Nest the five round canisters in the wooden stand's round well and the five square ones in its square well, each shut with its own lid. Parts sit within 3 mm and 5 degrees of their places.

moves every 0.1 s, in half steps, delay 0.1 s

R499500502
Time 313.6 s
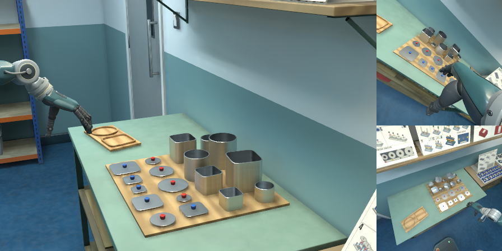C518 R407611577500600500593500538096t515488623i521606624m504606625r487607622l472604602e318555519

R499496502
R499488502e499492498
R499476502e499478498
R499466502e499466498
R499458502e499462498
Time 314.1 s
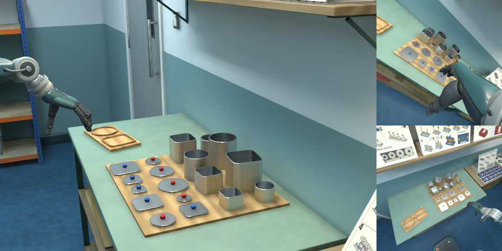C518 R407608577499600500593500538096t515488623i521606624m504606625r487607622l472604602e318553519

R499450502e498460499
R499446502e498462499
R498452501e498462499
R498458501e499462498
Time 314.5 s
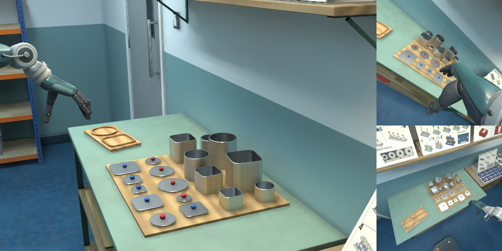C518 R407598577500600500592500538096t515488623i521606624m504606625r487607622l472604602e318544519

R499458502e499460498
R499460502e499460498
R499460502e499460498
R499458502e499460498
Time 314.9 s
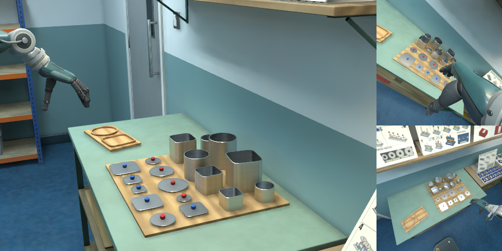C518 R407589577499600500592500538096t515488623i521606624m504606625r487607622l472604602e318535519

R499456502e499460498
R499456502e499460498
R499456502e499460498
R499458502e499460498
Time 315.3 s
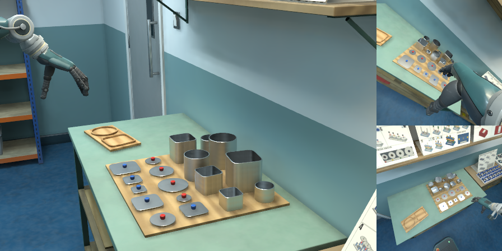C518 R407580577499600500593500538096t515488623i521606624m504606625r487607622l472604602e318526519

R499456502e499460498
R499456502e499460498
R499456502e499460498
R497458503e499460498
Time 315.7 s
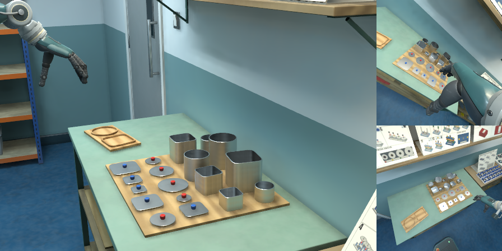C518 R407571577500600500593500538096t515488623i521606624m504606625r487607622l472604602e318517519

R497460503e499460498
R499466502e499460498
R499476502e499468498
R499486502e499484498
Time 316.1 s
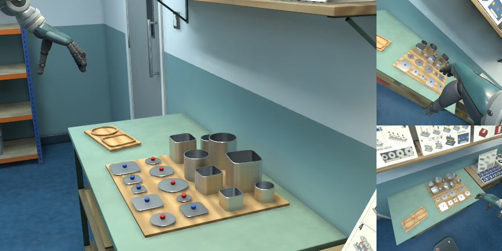C518 R407562577499600500593500538096t515488623i521606624m504606625r487607622l472604602e318507519

hold
hold
hold
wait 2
B499497505
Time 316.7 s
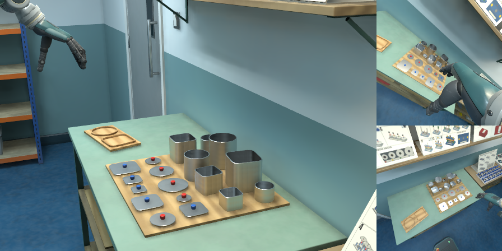C518 R407561577499600500592500538096t515488623i521606624m504606625r487607622l472604602e318505519

B498493513
B497488523
B496484531
B495479539
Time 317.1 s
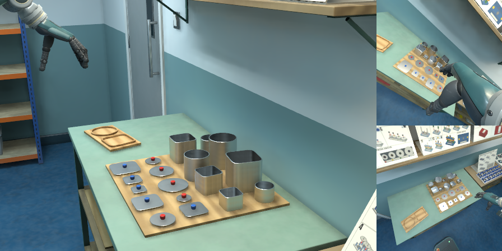C518 R409561579500600500591500541096t515488623i521606624m504606625r487607622l472604602e322505517

B494475547
B493471554
B493468561
B493464566
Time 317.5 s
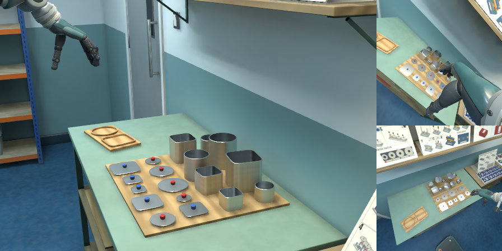C518 R416561585499600500585500553096t515488623i521606624m504606625r487607622l472604602e338505513

R499500502 B492462571
B491460575
B491458579
B492456581
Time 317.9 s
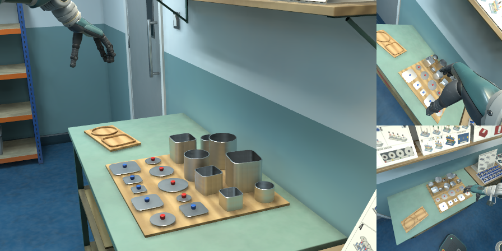C518 R426561596499600500572500570096t515488623i521606624m504606625r487607622l472604602e365505510

B492456583
B491456583
B491456583
B491457581
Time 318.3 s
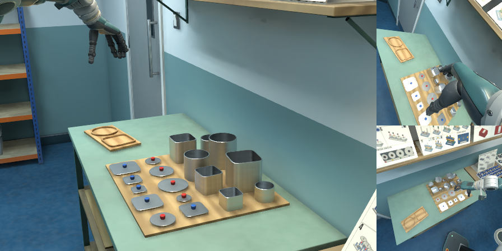C518 R433561613499600500553500585096t515488623i521606624m504606625r487607622l472604602e395505514

B492458578
B492460575
B492462571
B492465566
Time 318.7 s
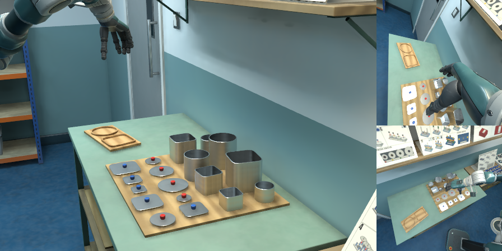C518 R437561629499600500531500595096t515488623i521606624m504606625r487607622l472604602e423505524

B493468560
B494472553
B494476546
B495480538
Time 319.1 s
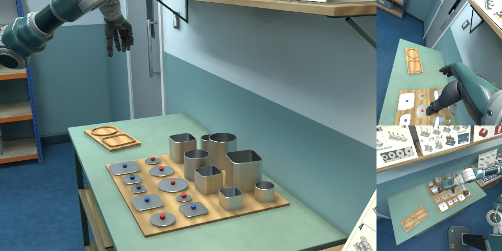C518 R437561643499600500513500599096t515488623i521606624m504606625r487607622l472604602e442505537

B496484530
B497489521
B498494513
hold
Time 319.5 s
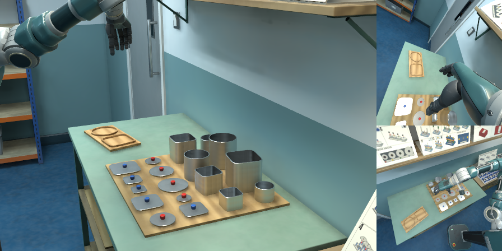C518 R436561650499600500504500600096t515488623i521606624m504606625r487607622l472604602e451505545

hold
hold
hold
hold
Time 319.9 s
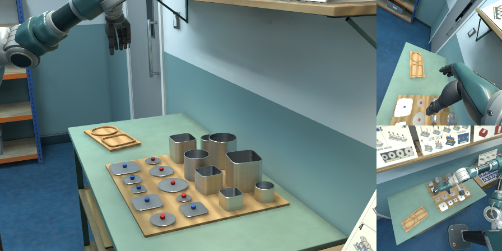C518 R435561650500600500503500600096t515488623i521606624m504606625r487607622l472604602e452505546

R498500501
R493500504499498498500
R487502512501494498500
R480506520501488496500
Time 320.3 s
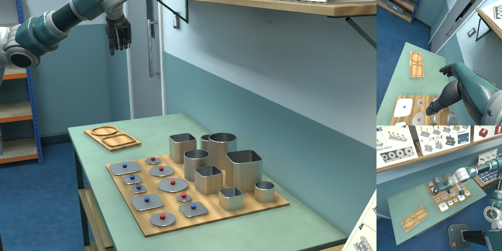C518 R435561651500600500502500600096t515488623i521606624m504606625r487607622l472604602e452505546

R478508526501484496500e525524533
R474508534503482495500e531534540
R469510539505482495500e531538548
R463512542507480494500e532544552
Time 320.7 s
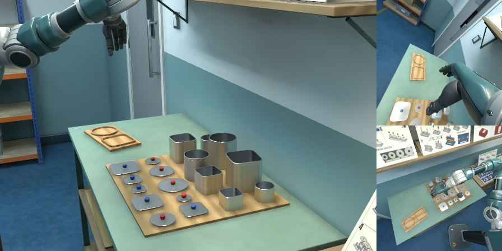C518 R431562656503600501491499600096t515488623i521606624m504606625r487607622l472604602e457509553

R459510548509478496500e533554556
R459510548512478497500e531564556
R461512549514480498500e529574555
R465510548517484502500e526590551
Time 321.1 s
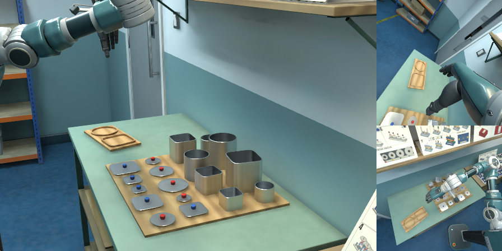C518 R423565666505600508476494597096t515488623i521606624m504606625r487607622l472604602e463520565

R473508546519488503500e520598544
R484508543520494505500e512606538
R498508540520500507500
R513512536519506510500
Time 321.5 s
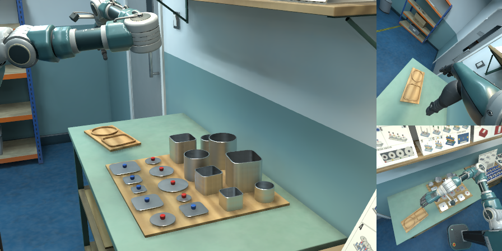C518 R418567677502598521467481593096t515488623i521606624m504606625r487607622l472604602e468540575

R532516529519512510500e488638509
R554524519515520511500
R571536504513528511500
R584546491511532510500
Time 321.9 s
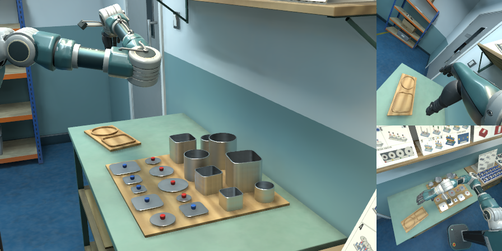C518 R425571684497594534477466591096t515488623i521606624m504606625r487607622l472604602e466565577

R597554477506536509500
R603562461500540506500
R606570446497540505500
R604572432495540503500e444572442
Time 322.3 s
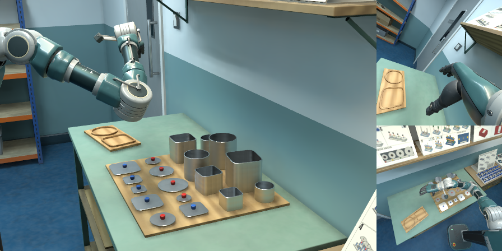C518 R446582680500592539504461592096t515488623i521606624m504606625r487607622l472604602e457587568

R599572421491540504500e444562442
R590570415488538503500e449546445
R578564412488536501500
R565556415489532499500
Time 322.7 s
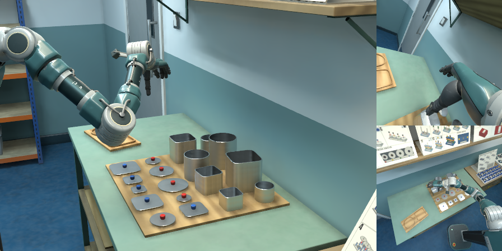C518 R469597664507594533532466588096t515488623i521606624m504606625r487607622l472604602e445601556

R551546425489526499500
R537536437492520500500
R525526454494514500500
R513516472496508499500
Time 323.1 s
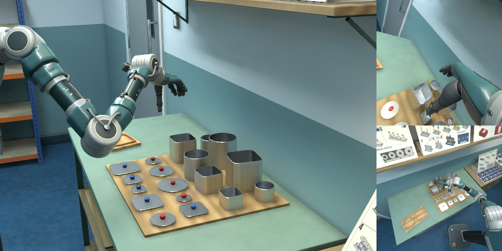C518 R481608647513596525550472582096t515488623i521606624m504606625r487607622l472604602e437605546

R503504489
R499500498
R498498501498500501500
hold
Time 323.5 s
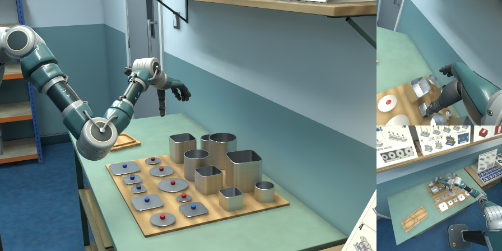C518 R484610643514596522553474581096t515488623i521606624m504606625r487607622l472604602e435605544

Rt500501501i500499501m500498500r500498500l500499501
R506498498t500507501i500493501m500493500r500493500l500495503
R518496497t500511501i500488501m500488500r500488500l500492504
R537508492t500514501i500486501m500488500r500488500l500492504
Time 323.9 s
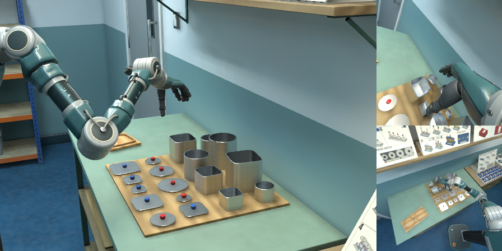C518 R484610643514597521553474581096t515490624i521603625m504604625r488604622l472603603e436605544

R555526490t500513500i500488500m500488500r500488500l501492504
R567542487500502500500t500512500i500489500m500488500r500488500l501493503
R571552488t500513500i500489500m500488500r500488500l501490502
R571558488t500513500i500489500m500488500r500488500l500488501
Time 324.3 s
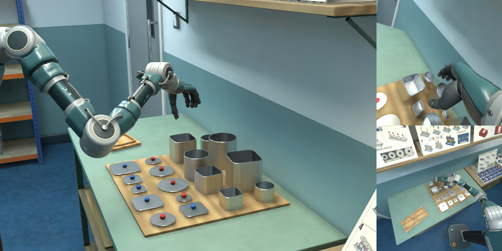C518 R496615641514597521553475581065t515507624i521586626m504588625r488588622l473592608e437604545

R571558486501502498500t500511500i500488500m500488500r500488500l500489500
R565558487t500509500i500488500m500488500r500488500l499490500
R557556489t500509500i500494500m500490500r500495500l500489500
R541546491500502500500t500502500i500495500m500495500r500495500l500496500
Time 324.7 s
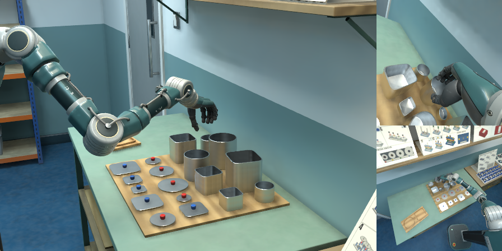C518 R511628638514597521554474580037t515520624i521572626m504573625r488573622l473578609e439603547

R523534494t500503500m500497500r500497500l500496500
R508520498l500497500
Rt500508498i500495498m500497499r500498500
R498500499t500502500i500499500m500499500
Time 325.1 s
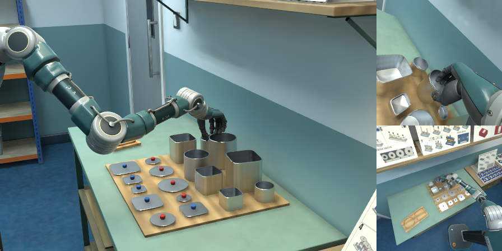C518 R518636637514597521555474580027t515525625i521567626m504567625r488568622l472571609e440603550

hold
hold
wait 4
R496496499
hold
